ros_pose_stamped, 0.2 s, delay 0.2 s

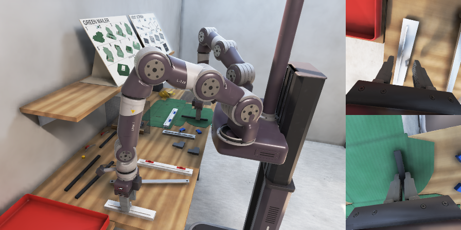R 262 -419 28, 1 0 -100, 1 100 0, 12. L 390 360 44, -1 0 -100, 0 -100 0, 45. Base. Camera 117 904 681, 21 -87 -44, -97 -25 4
right_pose: {position: {x: 0.2624, y: -0.4187, z: 0.0283}, orientation: {x: 0.003, y: 1.000, z: -0.001, w: 0.005}}
right_gripper: {position: 0.0118}
left_pose: {position: {x: 0.3897, y: 0.3600, z: 0.0436}, orientation: {x: 1.000, y: -0.002, z: -0.003, w: 0.001}}
left_gripper: {position: 0.0448}
base: {forward: 0.0000, left: 0.0000, turn_left: 0.000}

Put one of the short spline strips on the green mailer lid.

right_pose: {position: {x: 0.2627, y: -0.4181, z: 0.0226}, orientation: {x: 0.003, y: 1.000, z: -0.001, w: 0.005}}
right_gripper: {position: 0.0000}
base: {forward: 0.0001, left: -0.0002, turn_left: 0.000}
